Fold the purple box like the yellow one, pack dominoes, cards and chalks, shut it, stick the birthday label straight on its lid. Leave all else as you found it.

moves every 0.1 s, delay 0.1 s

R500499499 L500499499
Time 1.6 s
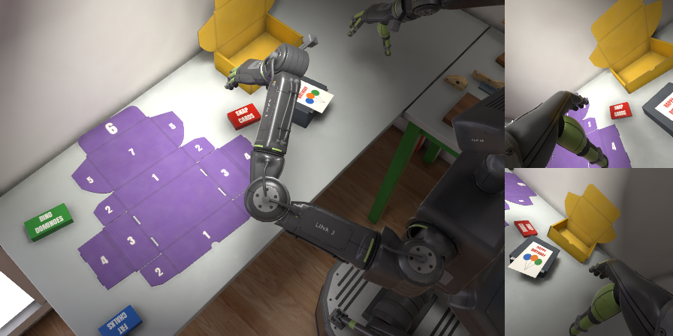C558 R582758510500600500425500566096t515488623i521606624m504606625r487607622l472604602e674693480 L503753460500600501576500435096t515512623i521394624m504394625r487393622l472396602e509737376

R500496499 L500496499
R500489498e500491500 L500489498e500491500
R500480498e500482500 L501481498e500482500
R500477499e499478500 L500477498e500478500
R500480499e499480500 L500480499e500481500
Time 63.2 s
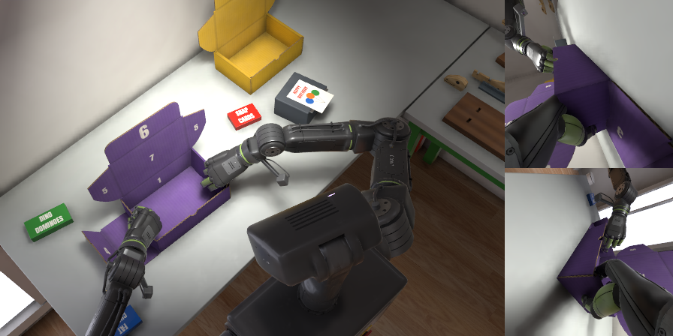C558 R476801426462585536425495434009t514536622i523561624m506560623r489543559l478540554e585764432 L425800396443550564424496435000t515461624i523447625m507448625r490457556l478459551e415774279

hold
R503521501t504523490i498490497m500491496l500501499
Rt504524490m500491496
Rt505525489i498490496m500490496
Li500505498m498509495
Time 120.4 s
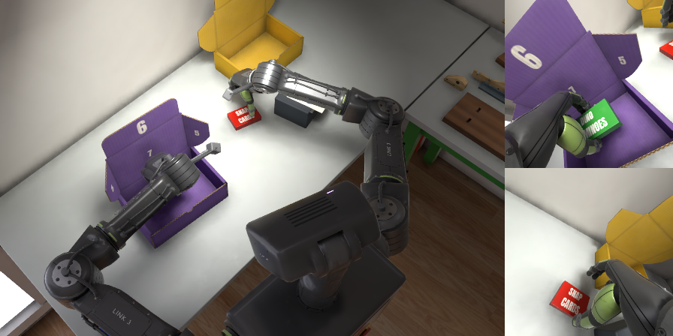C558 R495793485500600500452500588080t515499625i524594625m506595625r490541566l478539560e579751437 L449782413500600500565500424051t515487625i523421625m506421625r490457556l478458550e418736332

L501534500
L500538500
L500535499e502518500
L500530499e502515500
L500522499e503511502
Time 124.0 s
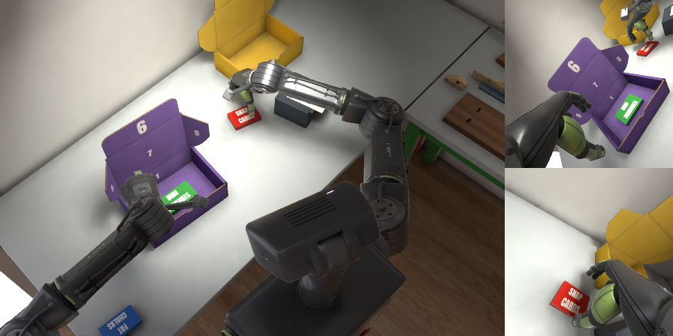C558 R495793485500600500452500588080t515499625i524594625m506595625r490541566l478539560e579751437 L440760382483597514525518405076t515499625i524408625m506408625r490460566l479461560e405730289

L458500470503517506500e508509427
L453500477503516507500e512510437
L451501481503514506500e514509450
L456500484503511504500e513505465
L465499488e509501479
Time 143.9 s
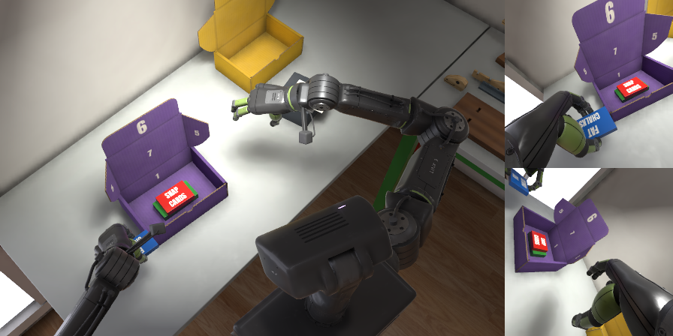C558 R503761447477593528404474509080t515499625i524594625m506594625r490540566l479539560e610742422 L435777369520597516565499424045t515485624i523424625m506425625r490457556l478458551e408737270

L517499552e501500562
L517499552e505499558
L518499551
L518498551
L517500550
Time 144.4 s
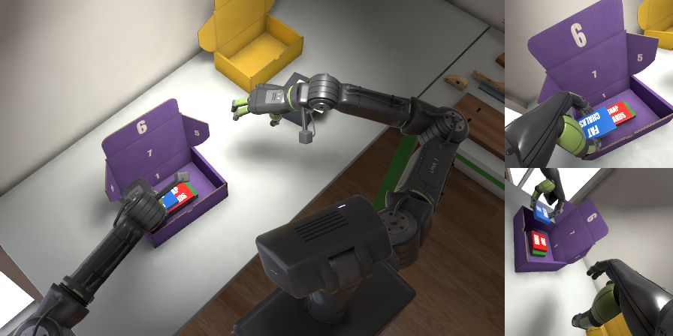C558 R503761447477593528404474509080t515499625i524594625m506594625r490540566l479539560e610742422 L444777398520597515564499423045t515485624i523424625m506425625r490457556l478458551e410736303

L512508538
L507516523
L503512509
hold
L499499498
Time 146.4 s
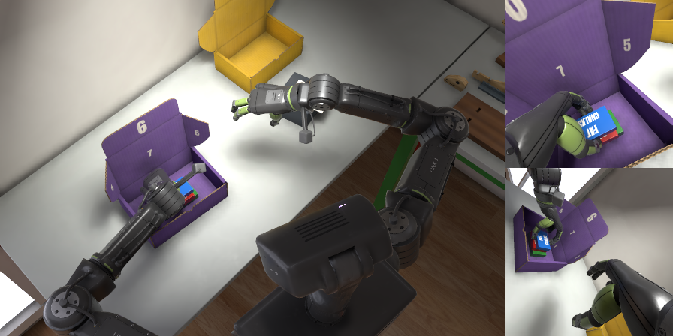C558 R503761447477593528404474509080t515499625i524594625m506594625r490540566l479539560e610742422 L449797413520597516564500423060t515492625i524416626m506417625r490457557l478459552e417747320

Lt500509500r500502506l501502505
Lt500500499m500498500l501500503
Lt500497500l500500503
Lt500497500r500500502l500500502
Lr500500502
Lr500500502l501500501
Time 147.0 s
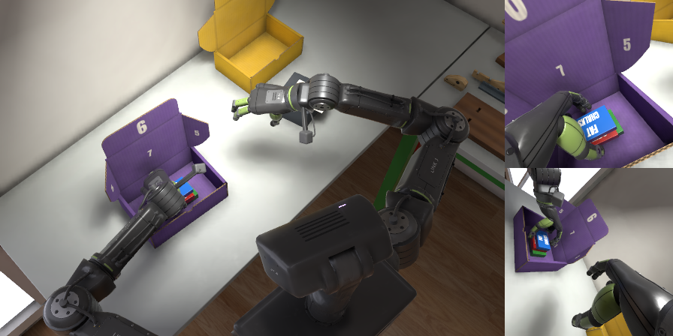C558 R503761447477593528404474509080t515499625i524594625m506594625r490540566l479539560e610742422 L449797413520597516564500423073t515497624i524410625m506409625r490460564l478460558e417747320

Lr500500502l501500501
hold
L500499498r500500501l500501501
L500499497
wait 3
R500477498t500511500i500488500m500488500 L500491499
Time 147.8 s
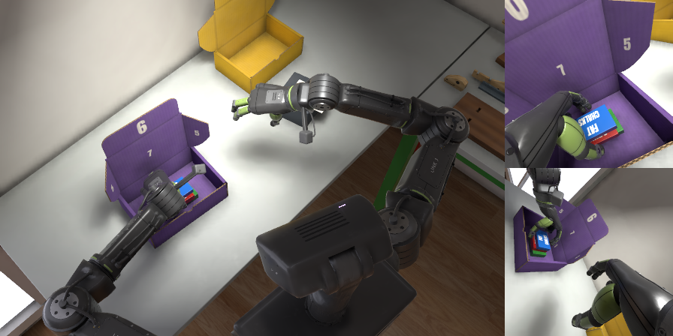C558 R503761447477593528404474509080t515499625i524594625m506594625r490540566l479539560e610742422 L449797413520597516564500423072t515497624i524410625m506409625r490460566l478461559e417747320

R501454498500501500500 L500483499
R500444498498505500500t500510500i500488500m500488500 L499477499
R497447498496510499500t500509500i500488500m500488500e476482512 L500475499e500495501
R486452496495512499500t500509500i500488500m500488500e467478514 L500474499e499484501
R474459492495513500500t500509500i500493500m500493500e455479515 L499475498t500494500i500506500m500506500
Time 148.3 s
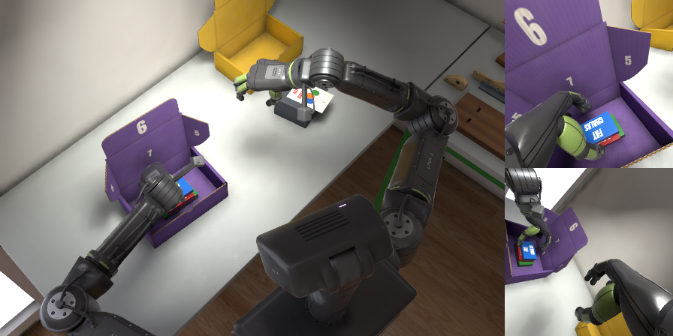C558 R503738446480594526405475519047t515514625i524576625m506576625r490540566l479539560e603736426 L449787413520597516564500423072t515497624i524410625m506409625r490460566l478461559e416744320

R462475488495513500500t500510500i500495500m500495500e450482513 L495483494t500488500i500512500m500512500
R453488486495513500500t500502499e446486510 L491493490500501501500t500488500i500512500m500512500
R450496486495513500500t500503500e445488506 L490498488501509504500t500489500i500512500m500512500
R449498486495513500500t500504499i500498499m500498499e445487501 L490498488502517508500t500490500i500511500m500512500
R450498485496513500500t500509499i500496499m500496499r500501498l500500498 L491498488503522511500t500491500i500505500m500505500
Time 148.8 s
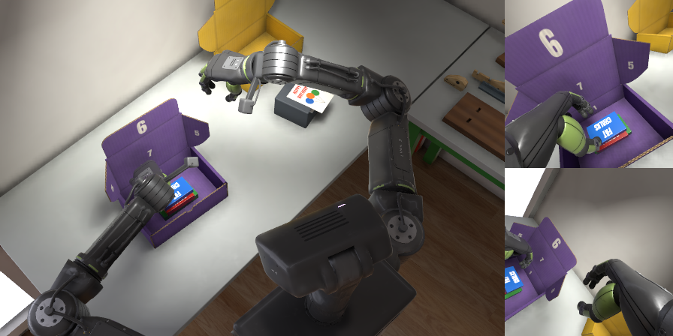C558 R477729440487597519414479547030t515524624i524568625m506569625r490540566l479539560e570725432 L445781409515598515554505416038t515481624i524428625m506428626r490460566l478461559e413738313

R450498484496513500500t500501500i500499500m500499500r499500500l500500499 L492498488503524511500t500497500i500504500m500504500
R450498485495513501500i500501501m500502501r500500501l500500501 L491498489503524511500t500497500
R450499486495512501500m500502501r500500501l500500501 L491498489503523512500t500498499i500503499m500503499
R450499486495512500500i500501500 L491498488503523512500t500498500i500501500m500501500
R452501486496512500500 L492498488502524511500
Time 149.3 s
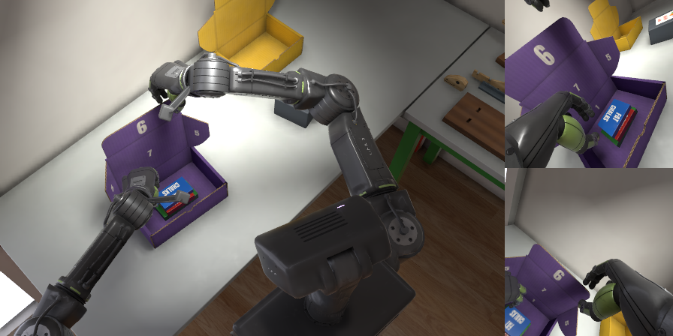C558 R452729433491599513426484566028t515525624i524568626m506568625r490540566l479539560e545720427 L440781403502599517515517402028t515475624i523432625m506432625r490460566l478461559e410737304

R460513488497510501500 L492499488502524511500e496494482
R471525490498507501500 L491499488503524512500
R486529495498504501500 L492498489503524512500
R497525498 L492499489503524512500
R502514500 L492498489503524512500
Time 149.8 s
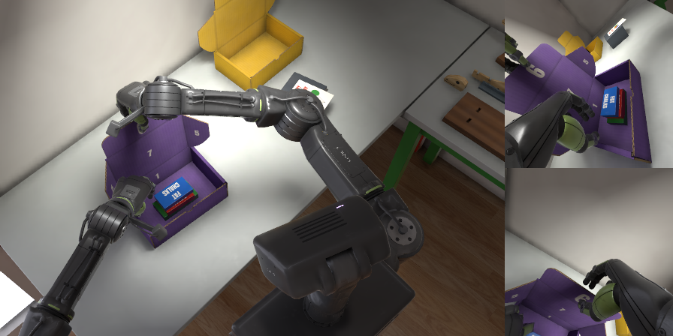C558 R436739428492599509436488576028t515525624i524568625m506568626r490540566l479539560e527721418 L434780397490596524467520408028t515475624i524432625m506432626r490460566l478461559e408735293

L492499488502524512500
L493503489502524512500
R502499500 L494507491503523511500
L497510495502518508500
L499513498501511506500
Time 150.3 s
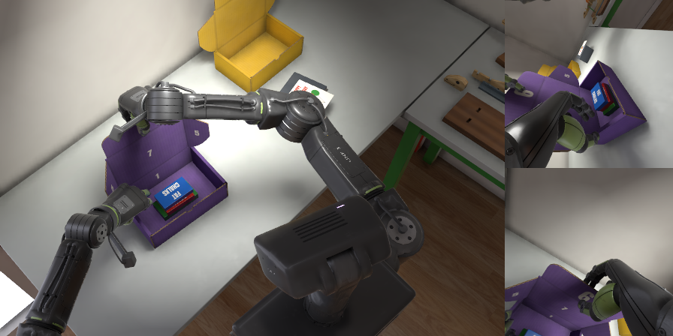C558 R436742428492599509436488576028t515525624i524568625m506568626r490540566l479539560e527723419 L429783392482592536427512433028t515475624i524432625m506432626r490460566l478461559e407739287

L501511499
L502507499500502501500
L502503500
L501500500
L501499500
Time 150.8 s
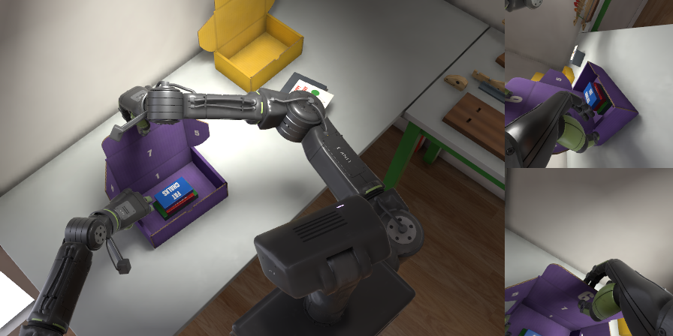C558 R436742428492599509436488576028t515525624i524568625m506568626r490540566l479539560e527723419 L429787392481591537424510436028t515475624i524432625m506432626r490460566l478461559e407741288

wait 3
R502498499 L502499500
L503498501
R502498500
hold
hold
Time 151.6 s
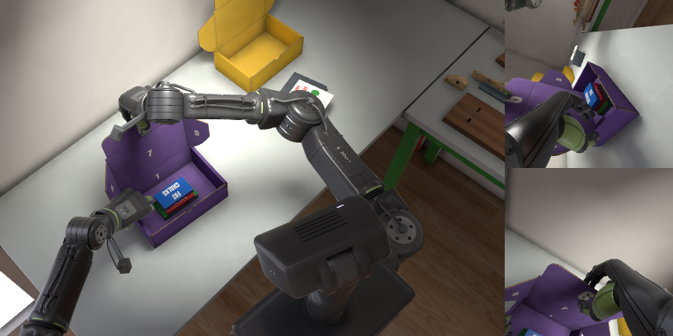C558 R436742427492599509436488576028t515525624i524568625m506568626r490540566l479539560e527723419 L429787392481591537424510436028t515475624i524432625m506432626r490460566l478461559e407741288

R502499500
R502496500501500500500 L501503499
R503490501e501492499 L502509498e499501499
R503492502501500501500 L503514498
R502503501 L502517499
R502510500t500505500i500495500m500494500 L502515500t500495500i500505500m500505500
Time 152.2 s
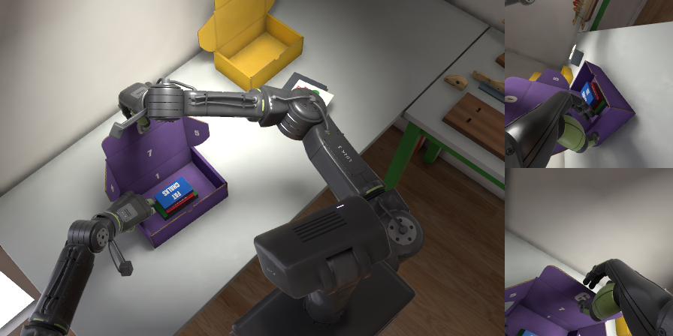C558 R436739428491599511436486576028t515525624i524568625m506568626r490540566l479539560e528721419 L429791392481591537424510436028t515475624i524432625m506432626r490460566l478461559e407741288

L501507500
Rt500505500i500495500m500494500 Lt500495500i500506500m500506500
R501498499t500504500i500495500m500494500 Lt500495500i500506500m500506500
Rt499504500i500495500m500494500 Lt500495500i500506500m500506500
Rt499504500i500495500m500494500 Lt500495500i500506500m500506500
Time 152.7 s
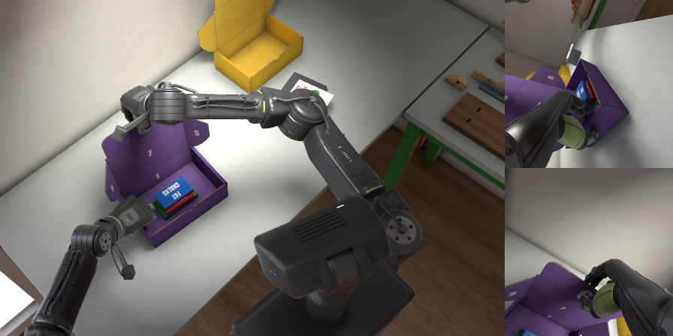C558 R437742428491599511436486576014t516531624i524561625m506560626r490540566l479539560e528723420 L430795392481591537424510436013t515468625i524440626m506440626r490460566l478461559e407743288

Rt500504500i500495500m500494500 Lt500495500i500506500m500506500
Rt500505500i500495500m500494500 Lt500500499i500506500m500501500
Rt500505500i500495500 Lt500492497i499504498m500504497
Rt500505500i500495500m500497499 Lt501483494i498507496m499507495r500500497l501499498
Rt500504498i499498499m500496498 Lt502477491i497509495m499510494
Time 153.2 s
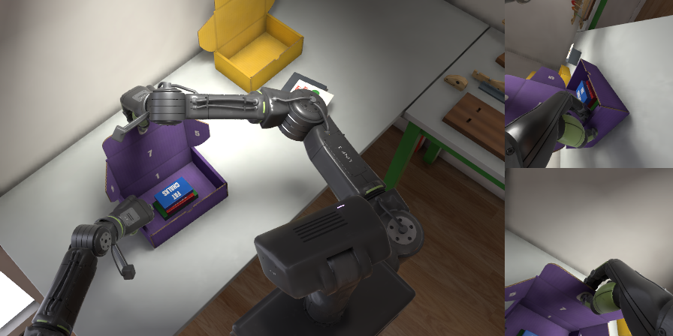C558 R437742428491599511436486576001t515537625i524554626m506552626r490540566l479539560e528723420 L430795392481591537424510436007t515466624i524445626m506444626r490460566l478461559e407743288

Rt501512495i498495497m499493496r500500498l500501498 Lr500500497l501500497
Rt502519492i498492496m499489494r500500497l501500497 Lt503479492i498510496m500510496r500500497l500500498
Rt503520492m499489494r500500497l501501497 Ll500500498
R503498499504500503500t503520492i498492497r500500497l501501497 Lr500500497l500500498
R504499497510500509500m497489494r500500497
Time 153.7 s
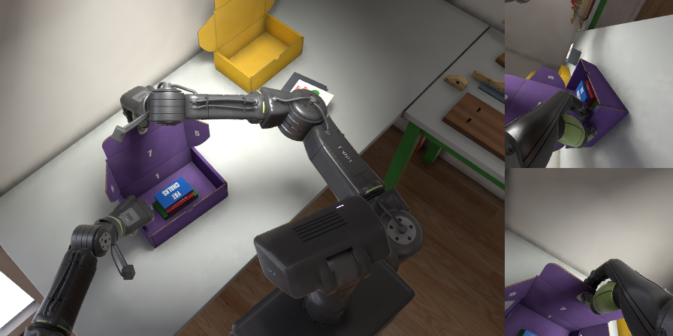C558 R436742428491599511436486576000t515539624i524552625m508551625r490540563l479539557e528723420 L430795392481591537424510436004t515464624i523445625m507444625r490460561l479460556e408743288

R507500494515500513500r500500497l500500498 Lr500499497l501499498
R510502491516500514500r500500497l500500498
R511504489516500514500 Lr500499498l500499498
R512507489516500514500i498491496r500501497l500501498e512511507
R512510489516501513500e510513506
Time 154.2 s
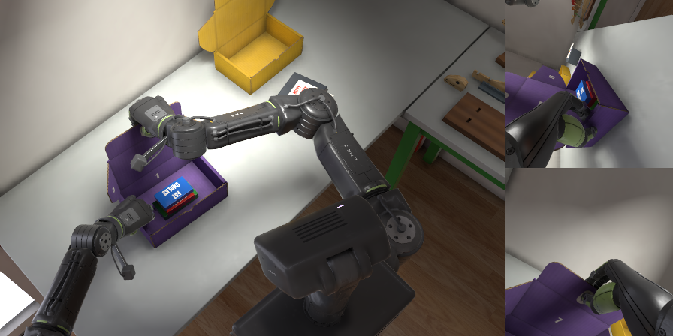C558 R439742425470589535443454568000t514539624i523552625m503552626r490540559l479540553e536728425 L430795392481591537424510436004t515464624i523445625m507444625r490459558l479459553e407743288

R512514489516501513500e506516504 Lm498510495r499499499l500499499
R511519491516501513500t503518493m502487493r499501499l500501499e504519503
R510523493516501513500e502520502
R507526496515501513500t503517493m503487494r500501499
R504528499515501512500
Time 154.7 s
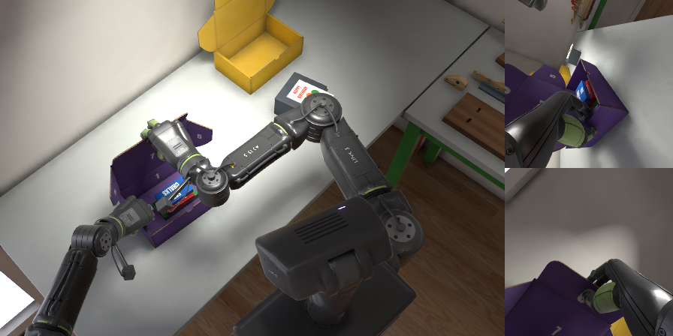C558 R444745419449562560460422548000t514542622i523555626m502554626r490542556l478542551e539735427 L430795392481591537424510436004t515464624i523445625m505444625r490458556l478458551e408744288

R502530501515500512500
R499529502516500512500e494523495
R497526503516501512500e491521493
R497523505516501513500t501518493i498489496m495486493r499501500e489521491
R495523507516500513500
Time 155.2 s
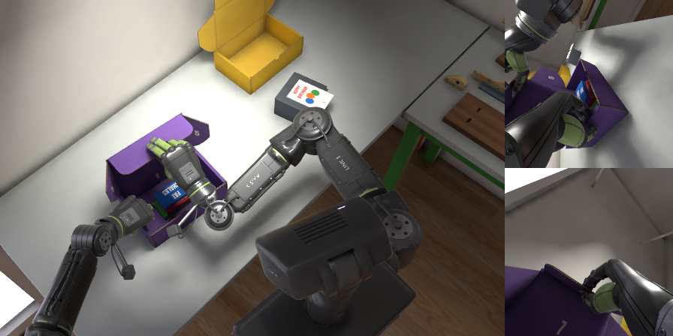C558 R444755419438526574483404521000t516541623i524555626m510555628r490542556l478542551e537746425 L430795392481591537424510436004t515464624i523445625m505444625r490458556l478458551e408744288

R493523510515500512500e492529489
R496517507508501506500t501509496i498494498m500492496e497525492
R502506500497501497500t501499500i499499500m502498500r501500500
R507496494489501489500t501497500i499500499m502500499
R509489491486500487500t500495500i500501499m501501499
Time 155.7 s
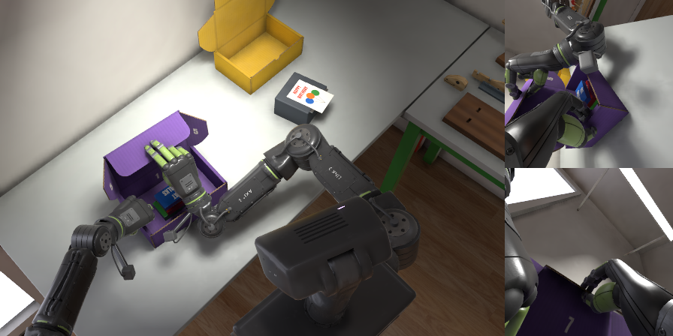C558 R442760421435502576500400502003t516541623i525558627m508559629r490543556l478542551e535756422 L430795392481591537424510436004t515464624i523445625m505444625r490458556l478458551e408744288

R510483489484500486500t500499500i500499499m500499499 Lt501490497i499505498m500505498
R511479489483501485500t500497500i500501499m500501499e506481507 Lt499500500i500501500m500501500
R511475488483500484500t500487501i499510499m500513498r500498503l500498502e504478506 Lt500502500i500498500m500498500
R512472487483500484500t499475501i500519499m499523497r500497504l500499503e501477504 Lt500503500i500496500m500496500
R513473486483500485500t499489500i499509499m498508498r499499506l501498506e498478502 Lt500509500i500487500m500488500r500501502l500501501
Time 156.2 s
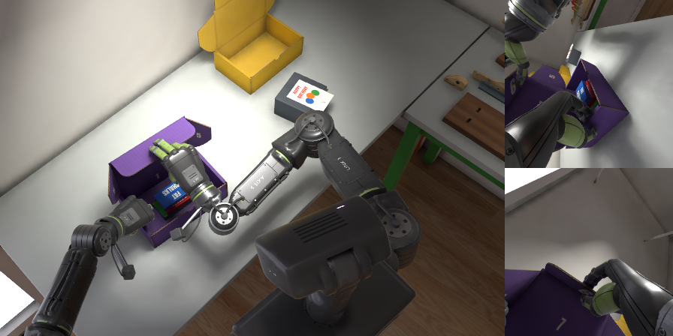C558 R448752415441540570474408531015t516534624i524563626m509564627r491542557l478541552e539748426 L430795392481591537424510436008t515466624i524444626m505443626r490458556l478458551e408744288

R513476485484500486500t499486500i499512500m498509499r499500504l500500504 L501499500t500520500i500481500m500480500r500500504l500500503
R511475489488500490500t500492500i500506500m499503500r500500502l500500503 Lt500515500i500484500r500501503l500501504
R506469497494500495500t500485500i500514500m500513500r500500502l500500502 Lm501492500r500501506
R504471511496496495500t500491500r500500502 L501491500t500501500l501503504
R504481526495490491500t500494500r500500502e534487513 L501478500r500500504l501502503e500496500
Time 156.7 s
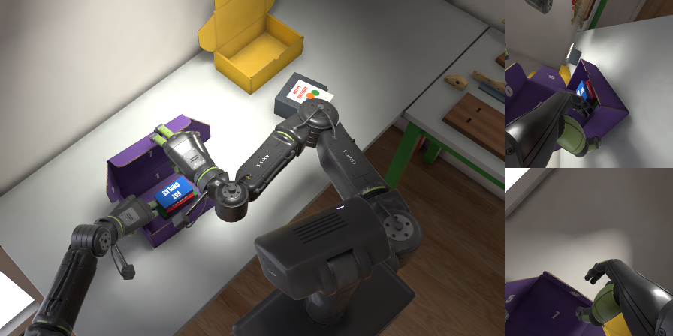C558 R453739409452567557457426551057t515510625i524583625m507583626r490540563l478540558e538737426 L430795392481591537424510436045t514484624i524424626m505423626r490459561l478459555e407744288

R506490536493485488500r500500502 L497468493500499500500t501509500i500491500m500491500r500500502l501501503e499485492
R507494539492483487500l500499501 L489465480499498499500t501512500i500488500m500488500r500500502
R507497539492482487500 L483462475497495497500t500510500
R505498538492482487500l501499501 L481458481493492494500
R505498539492483487500 L481453492491489492500
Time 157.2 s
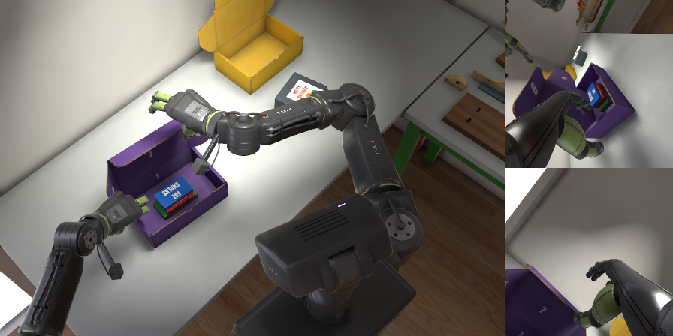C558 R456734426457583535430445544070t515504625i524589625m507589625r490540566l478539559e559732432 L425779385482592535426511433067t515494625i524412626m506412626r490460566l479461559e407737280

R505498541492483487500 L480451500491487491500e501475510
R505501540492483487500 L480453508491487491500
R505506537493483487500 L479456517491488491500
R503515528493482487500 L479462527491488492500
R501527518492482486500 L479467535491488492500
